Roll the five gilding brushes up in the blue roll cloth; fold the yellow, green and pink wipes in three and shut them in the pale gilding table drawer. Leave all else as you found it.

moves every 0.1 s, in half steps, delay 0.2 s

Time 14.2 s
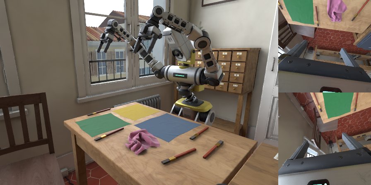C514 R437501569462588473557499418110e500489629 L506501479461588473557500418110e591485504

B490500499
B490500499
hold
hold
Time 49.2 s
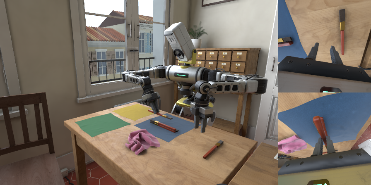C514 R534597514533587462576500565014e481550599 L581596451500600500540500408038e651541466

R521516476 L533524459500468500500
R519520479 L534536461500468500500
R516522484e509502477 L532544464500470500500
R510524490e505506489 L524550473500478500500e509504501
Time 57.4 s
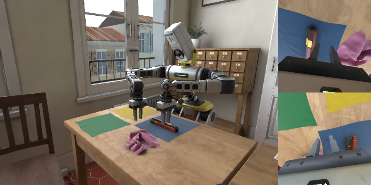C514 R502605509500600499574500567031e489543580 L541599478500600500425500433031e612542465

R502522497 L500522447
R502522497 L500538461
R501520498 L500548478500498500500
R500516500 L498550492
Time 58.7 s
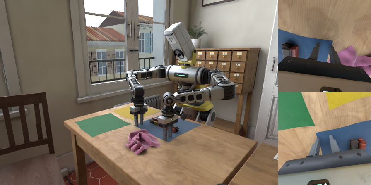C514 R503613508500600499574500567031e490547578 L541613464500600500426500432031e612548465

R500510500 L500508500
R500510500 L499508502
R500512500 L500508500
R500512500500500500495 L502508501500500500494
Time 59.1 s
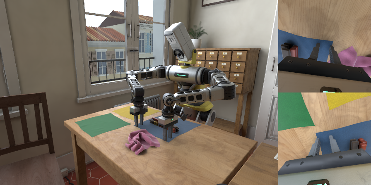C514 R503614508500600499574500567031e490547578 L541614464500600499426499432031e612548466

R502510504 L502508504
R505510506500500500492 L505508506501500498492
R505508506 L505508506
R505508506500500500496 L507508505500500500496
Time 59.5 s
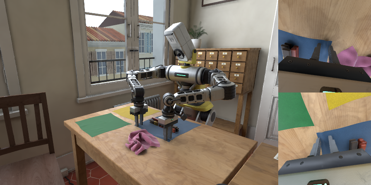C514 R503614508500600499574501567020e490547579 L541614465500600499426499432020e613548465

R505508506 L507508505
R504508505503498499494 L507508505501500498495
R505508506 L507508505
R505508506500500500497 L507506505500500500497
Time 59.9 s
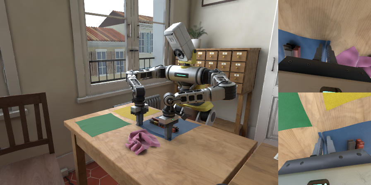C514 R504614509500600500574500567009e489547579 L542614466500600499426499432010e613548465

R505508506 L508508506
R504510505500500500495 L507508505501500498495
hold
hold
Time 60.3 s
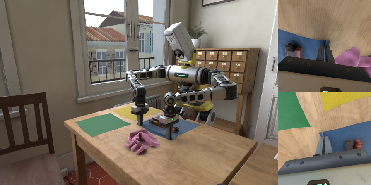C514 R505614510499600499574501567002e489547580 L543614467499600499426499432002e615548465

hold
R502508504
hold
hold
hold
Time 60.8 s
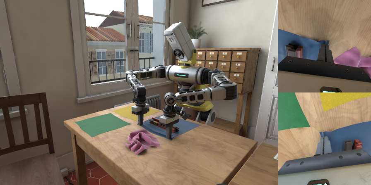C514 R506614510500600499574501568002e489547580 L543614467500600499426499432002e614548465

hold
R500508500
R497508498 L501506498 B499500500
R493508495 L496506495 B496500500
R488508492 L492506490 B493500500
R486508488 L487506487 B491500500
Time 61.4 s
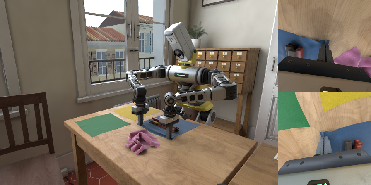C514 R505614510500600499574501567002e490547580 L543614467500600499426499432002e614548466

R483508486 L486506485 B489500500
R480508484 L484506481 B487500500
R479508481 L480506479 B486500500
R478508480 L480506479 B486500500
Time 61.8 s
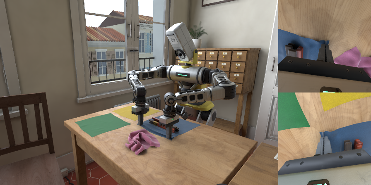C514 R505614510500600499574501568002e495547581 L543614467500600499426500433002e615549470

R478508480 L480506479 B486500500
R479508481 L480508479 B486500500
R480508484 L482506480 B486500500
R481508485 L482506483 B487500500
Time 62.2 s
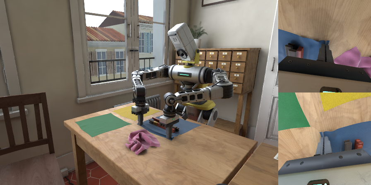C514 R505614510500600499574501567002e502548582 L543614467500600500426500433002e614549476

R485508487 L486508485 B490500500
R488508489 L491508489 B492500500
R491508492 L493506493 B494500500
R495508497 L496506495
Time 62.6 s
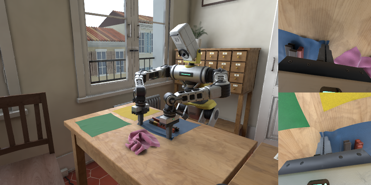C514 R506614510500600499574501568002e508549582 L543614467500600499426499433002e614550481

hold
hold
hold
R500496500498500503500 L500496500498500503500
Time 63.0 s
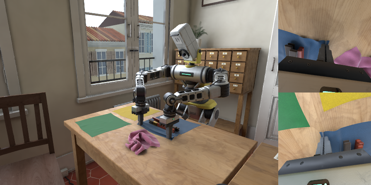C514 R506614510500600499574501568002e509549582 L543614467500600499426500432002e613550481

R502492501495500507500 L502492501495500507500
R502484501493500507500 L503486502493500507500
R502480504490500510500 L505480503490500510500
R504476505489500512500 L505478503489500512500
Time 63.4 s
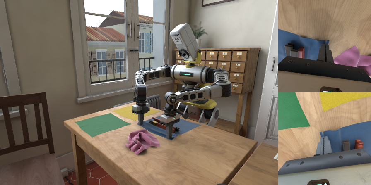C514 R506612510496600496574506567002e507548584 L544612467496600496426495433002e616549480

R505476506488500514500 L507476505490500515500
R507476507488500514500 L509476508490500515500
R510476510488500514500 L510476510488500514500
R510476510489500512500 L510476510488500514500
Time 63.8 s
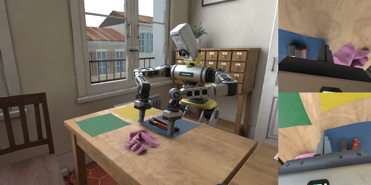C514 R507607512486598487572519566002e503544590 L545607468486598488428481434002e625547477

R512480511489500512500 L512478511488500514500
R514482512488500514500 L515480513488500514500
R515484513488500514500 L517484514488500514500
R515486513488500514500e494484513 L519486515488500514500
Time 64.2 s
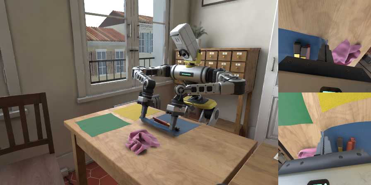C514 R510602514476595478570533564002e500540594 L548602471476595478430467436002e633545476

R515486513488500514500e495484511 L519488515488500511500
R516490516488500514500e496490509 L519490515488500511500
R518494517488500514500e496494509 L519494515488500514500
R518494517488500514500e498496506 L519496515488500514500
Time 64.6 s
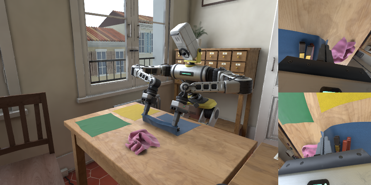C514 R513599518466589469566546560002e499537597 L552599474467589469434455440002e640544475

R518494517489500512500e498496506 L519496515488500514500
R518500517489500512500e501498503 L519500515488500514500
R518504517488500514500 L519502515488500514500e522504503
R518506517488500514500 L520506516488500511500
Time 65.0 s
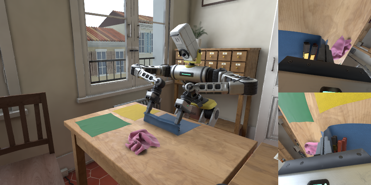C514 R517598521458582461561557555002e498537599 L556598478457582461440442445002e647546475

R518508517488500514500 L519510515487500513500
R517516514488500514500 L517516514488500514500
R515516513488502514500 L515516513488500514500
R512516511489502512500 L514514512489500512500
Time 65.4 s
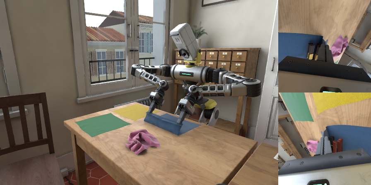C514 R521600525450573454554568550002e499538597 L560600482450573454446432451002e652548476

R509514508492500512500 L512514508490500510500
R507512507494500508500 L508512506493500507500
R505508506495500507500 L505508503497500505500
L503504502498500503500
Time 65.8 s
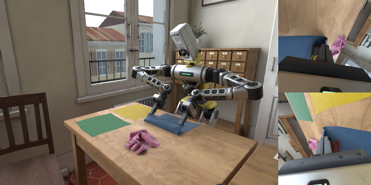C514 R523603527444566449548575544002e500542595 L562603484444566449451424456002e655552477

R500502500500500500500 L502502501
R500500500 L500500500
hold
hold
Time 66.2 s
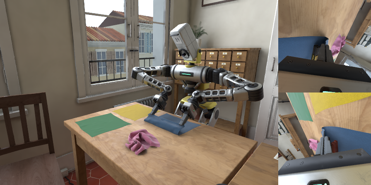C514 R524604527443565449548576544002e500542594 L563604484443564449453423457002e655553477

hold
hold
hold
hold
hold
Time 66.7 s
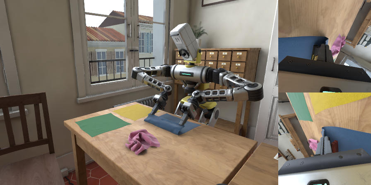C514 R524604527443565449548576544002e500542594 L563604484443564449453423457002e655553477

R502502501498500503500 L503502502499500502500
R504506505495500504500 L507504505495500504500
R505508506494500505500 L508506506494500505500
R505506503495500507500 L507508505494500505500
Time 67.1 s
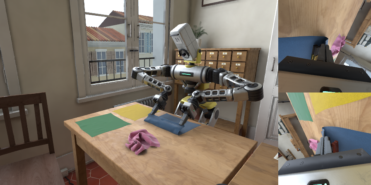C514 R524604527443563448547578543002e500543594 L563604484443563448453423457002e656554477

R505506503495500507500 L507508505495498507500
R504506505495500507500 L507506507495500507500
R502504504
hold
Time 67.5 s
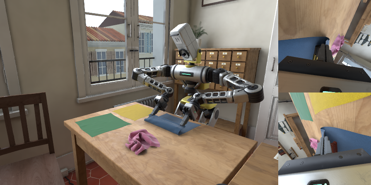C514 R525605528440558445543581539002e501545592 L565605486440558446457419460002e657556478

hold
R500500500
hold
L501500498
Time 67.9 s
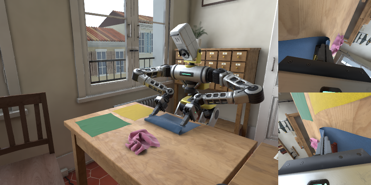C514 R525606529439557445542582539002e501545592 L565606486439557445458418461002e657556478

hold
hold
hold
R500500500498500499510 L501502498500498500510
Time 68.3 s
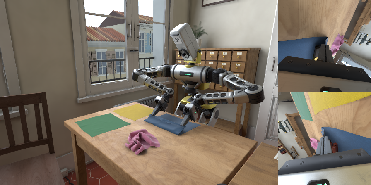C514 R525606529439557445542582539002e501545592 L565606486439557445458418461002e657556478

hold
R500500500500500500500
hold
R500500500500500500512 L499500502500500500512
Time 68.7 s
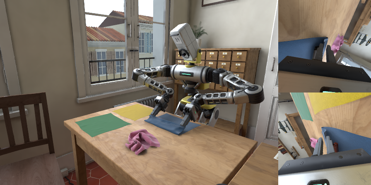C514 R525606529440557444543582538012e501545592 L565606486440557445458418461012e657556478

hold
hold
hold
R500500500500500500512 L500500500500502500512
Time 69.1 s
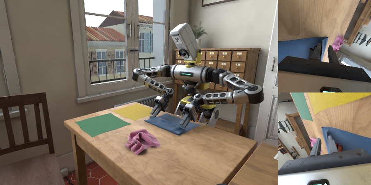C514 R525606529440557445543582539024e501545592 L565606486440557445458418461024e657556478

hold
hold
hold
hold
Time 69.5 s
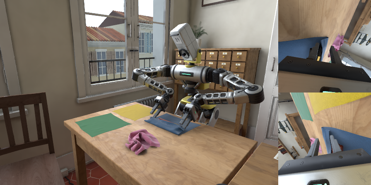C514 R525606529440557445542582539036e501545592 L565606486439557445458418461036e657556478

hold
hold
hold
R509490508505500496503 L509490508503500495503
R518480517508500491506 L519478515507500490506
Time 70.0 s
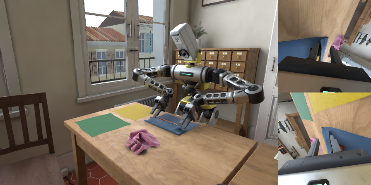C514 R525606529440557445543582539036e501545592 L565606486439557445458418461036e657556478

R520474514512500486500 L518472517512500486500
R517476507516502484504 L509476516514500483504
R509480497518502481500 L496482509516500480500
R502486487518502478505 L485486504518500478505
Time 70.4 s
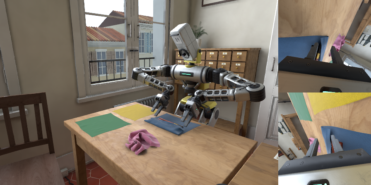C514 R529601531444566449549575544046e500542594 L568601489444566449451425456046e658552477

R500488483519502476500 L482488502520500478500e464468492
R501488481519500476504 L482488502520502478504
R501488481519500476500 L483488500520502478500
R500488483520500478504 L483488503520500478504
